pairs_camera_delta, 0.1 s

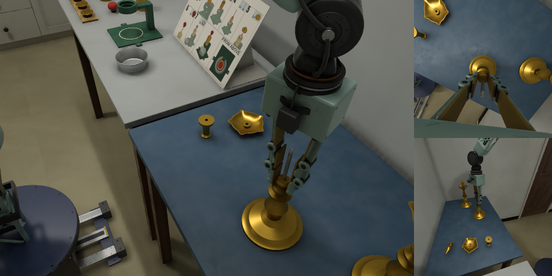R 157 78 711, -2 71 70, 76 47 -45, 32. Camera 730, 2 -71 -70

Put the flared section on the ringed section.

position x=-1 y=+1 z=+2 rotation rx=+0.0 ry=-0.1 rz=+0.1 grip=+27
